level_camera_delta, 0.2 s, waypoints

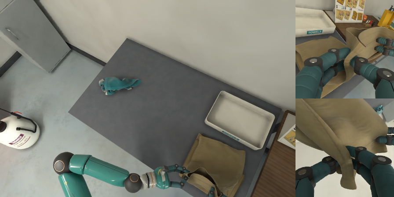R 186 895 -54, -26 37 89, -92 -37 -11, 0, tips 0 -10 143, 12 6 146, -12 9 147. L 74 897 17, 92 37 15, 29 -36 -89, 0, tips 0 12 145, 12 1 145, -12 -1 146. Base. Camera 1170, -9 92 39, 99 10 0

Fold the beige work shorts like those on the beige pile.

R498504493500500500500t500525485i500477487m500475486 L493505495500500501500t500469481i500521487m500521487 B500500500
